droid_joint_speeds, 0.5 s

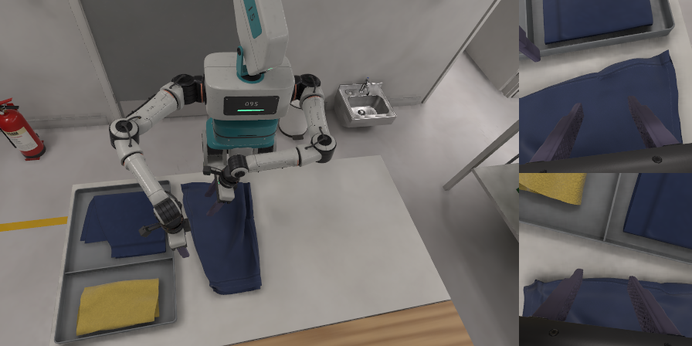R joints 99 40 -104 72 -77 82 -69, 565 -270 104, 0 9 -100, -99 -15 -1, 72. L joints 92 0 -94 85 -87 64 -3, 411 -172 103, 2 -38 -93, -100 -4 0, 72. Torso joints 348. Base. Camera 995 -176 1194, -54 16 -83, 13 99 11

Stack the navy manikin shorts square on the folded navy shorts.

[0.08, 0.34, -0.03, 0.65, 0.04, -0.14, 0.48, 0.46, 0.07, 0.33, -0.02, 0.15, 0.11, 0.22, -0.23, 0.46, 0.000, 0.000, 0.000, 0.000]
